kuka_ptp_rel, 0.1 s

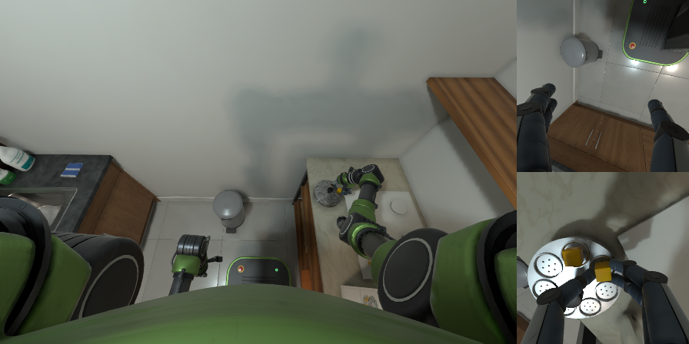R joints 32 21 55 37 -81 74, 529 -434 890, 2 -7 -100, -41 -91 6, 17, tips 0 -17 145, 12 17 147, -12 18 146. L joints -3 -44 125 0 -105 9, 173 231 953, 27 9 -96, -96 -6 -28, 126, tips 0 75 145, 12 -74 147, -12 -74 147. Torso joints 833. Base. Camera 98 1 1821, 50 1 -87, 3 -100 0

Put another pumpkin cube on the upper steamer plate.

R: GRIP(19.1)
R: SET_thumb({thumb_x 0.0, thumb_y -2.7, thumb_z 0.5})
R: SET_index({index_x 0.0, index_y 2.2, index_z 0.6})
R: SET_middle({middle_x 0.0, middle_y 2.1, middle_z 0.5})
